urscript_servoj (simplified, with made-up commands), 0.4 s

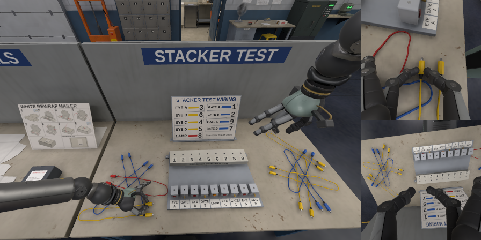R joints -18 135 24 119 -65 36 54, 443 -345 437, 0 0 -100, 0 100 0, 23, tips 0 -21 145, 23 103 129, 0 19 146, -23 103 129. L joints 53 64 -110 110 -19 0 126, 328 169 19, 4 -61 -79, -99 -11 3, 7, tips 0 14 144, 23 -95 136, 0 -10 146, -23 -99 132. Torso joints 923. Base. Head 0 45. Camera 135 0 792, 70 0 -71, 0 -100 0
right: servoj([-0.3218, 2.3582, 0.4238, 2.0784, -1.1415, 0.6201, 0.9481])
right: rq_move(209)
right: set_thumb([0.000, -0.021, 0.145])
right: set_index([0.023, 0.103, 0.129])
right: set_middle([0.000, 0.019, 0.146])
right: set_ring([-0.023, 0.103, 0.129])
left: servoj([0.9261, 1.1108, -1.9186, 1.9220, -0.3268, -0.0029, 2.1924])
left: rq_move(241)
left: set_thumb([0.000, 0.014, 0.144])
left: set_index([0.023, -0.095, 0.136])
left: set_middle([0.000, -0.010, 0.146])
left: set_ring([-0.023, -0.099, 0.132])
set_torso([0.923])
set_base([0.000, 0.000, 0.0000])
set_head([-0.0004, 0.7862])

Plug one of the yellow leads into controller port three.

right: set_thumb([0.000, -0.021, 0.144])
right: set_middle([0.000, 0.020, 0.146])
left: servoj([0.9385, 1.1165, -1.9134, 1.9388, -0.3453, -0.0069, 2.1968])
left: rq_move(255)
left: set_thumb([0.000, 0.000, 0.138])
left: set_index([0.023, -0.086, 0.142])
left: set_middle([0.000, 0.013, 0.134])
left: set_ring([-0.023, -0.093, 0.137])
set_base([0.000, 0.000, 0.0002])
